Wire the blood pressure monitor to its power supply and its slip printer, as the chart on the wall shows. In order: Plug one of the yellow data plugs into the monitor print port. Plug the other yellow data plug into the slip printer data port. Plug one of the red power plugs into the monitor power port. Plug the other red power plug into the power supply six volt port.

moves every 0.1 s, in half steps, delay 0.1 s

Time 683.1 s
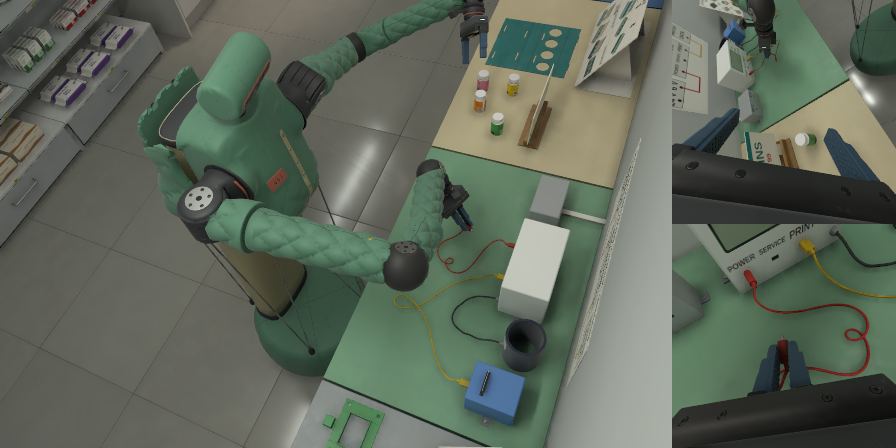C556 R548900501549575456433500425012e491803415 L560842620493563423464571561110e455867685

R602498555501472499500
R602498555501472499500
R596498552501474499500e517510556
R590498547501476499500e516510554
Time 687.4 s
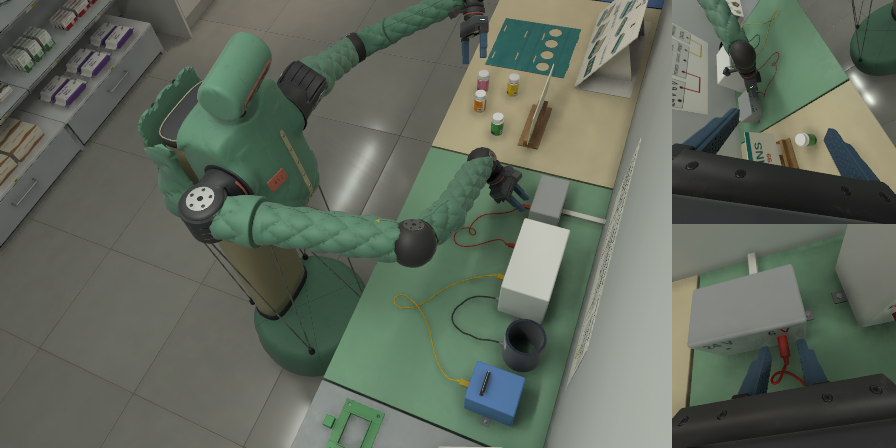C556 R588900516561574472458500409034e496806431 L560842620493563423464571561110e456868685

R440434519501500504540e499462496 Le507496499
R430426517503500509540e496452490
R422418517505500511540
R420418515507500513540
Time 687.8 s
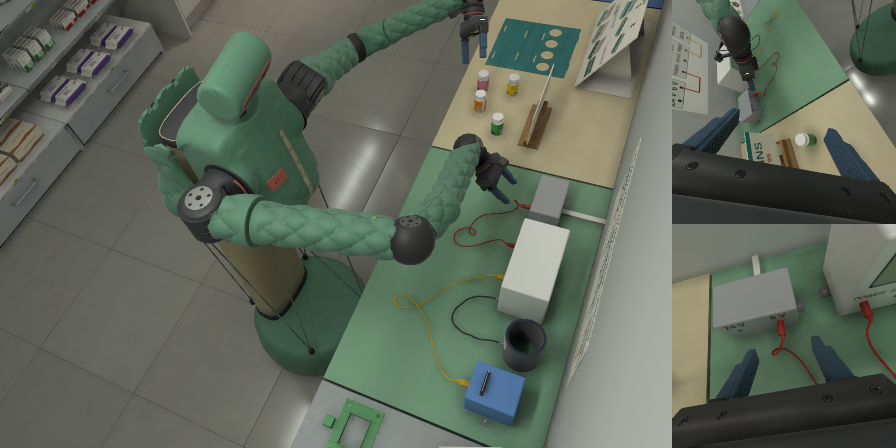C556 R576887520558577474458500409079e495797428 L560842620493563423464571561110e456868685

R428424514505500511523
R440442510504502510500
R457460508503502509500
R476478504
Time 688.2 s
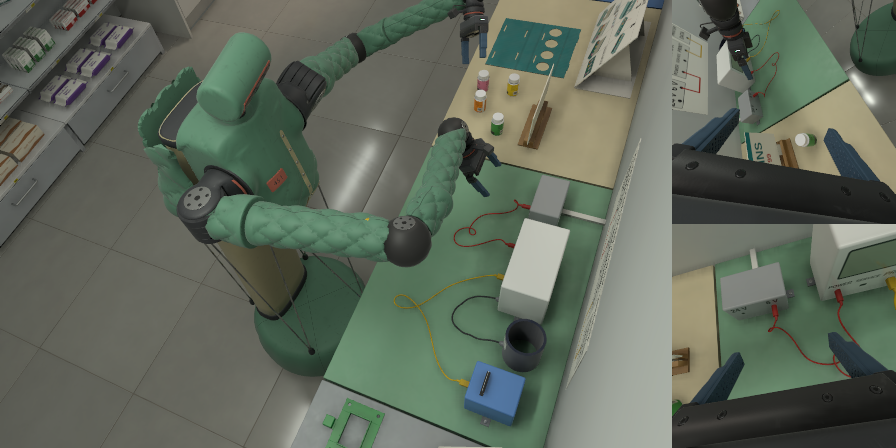C556 R562873522552582476458501409110e493789422 L560841620493563423464571561110e456868685

R490490501
hold
hold
hold
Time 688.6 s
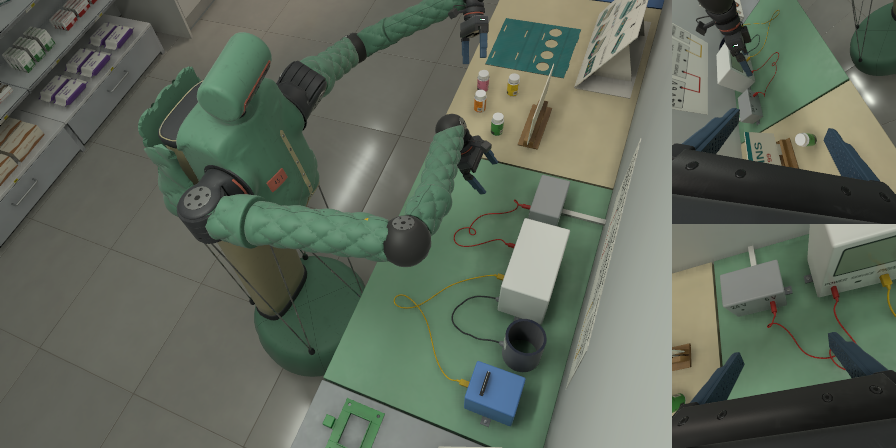C556 R561872523551583477458500409110e493788421 L560842620493563423464571561110e456868685

hold
hold
hold
hold
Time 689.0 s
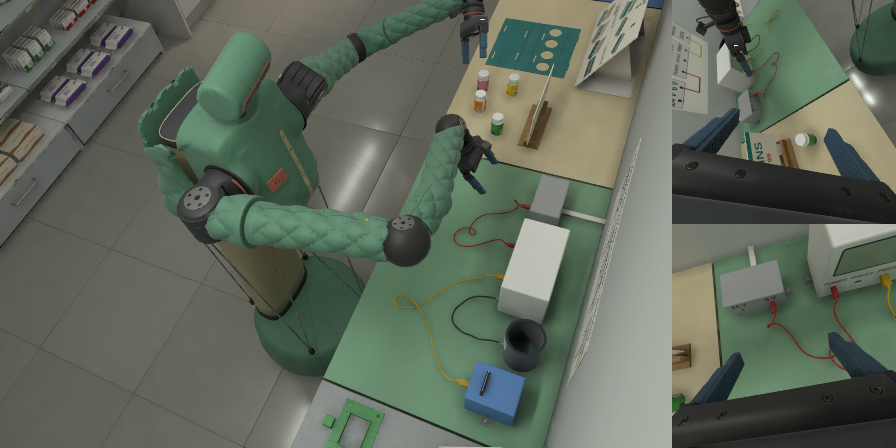C556 R561871523551583477458500409110e493788421 L560841620493563423464571561110e456868685

hold
hold
hold
hold
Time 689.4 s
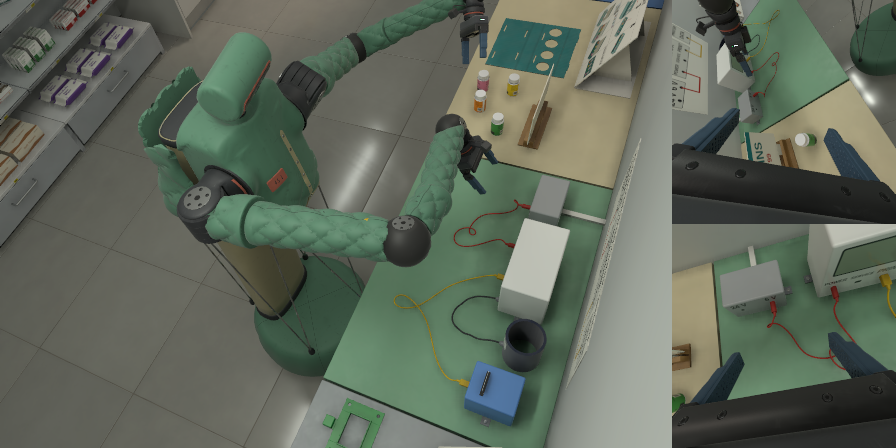C556 R561872523551583477458500409110e493788421 L560842620493563423464571561110e456868685

done
